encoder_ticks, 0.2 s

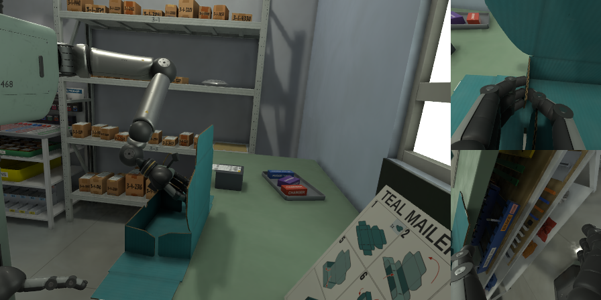R joints 43 69 -124 121 50 -40 -150, 384 -304 742, 73 6 -69, -55 -56 -63, 126, tips 0 -92 134, 23 92 135, 0 92 135, -23 92 135. L joints 93 23 -140 116 -23 -73 -113, 567 124 850, 84 -2 -54, -1 -100 1, 0, tips 0 8 144, 23 -6 145, 0 -7 146, -23 -8 146. Torso joints 742. Base. Camera 737 -710 1218, -8 97 -23, 99 9 7
2535,2836,635,3426,2621,1593,341,126,0,-92,134,23,92,135,0,92,135,-23,92,135,3104,2313,456,3368,1788,1218,767,0,0,8,144,23,-6,145,0,-7,146,-23,-8,146,742,0,0,2048

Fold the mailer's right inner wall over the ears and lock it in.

2522,2795,646,3379,2616,1587,364,126,0,-80,142,23,81,142,0,81,142,-23,81,142,3102,2281,421,3355,1819,1199,774,0,0,-12,132,23,4,141,0,5,141,-23,3,141,742,0,0,2048
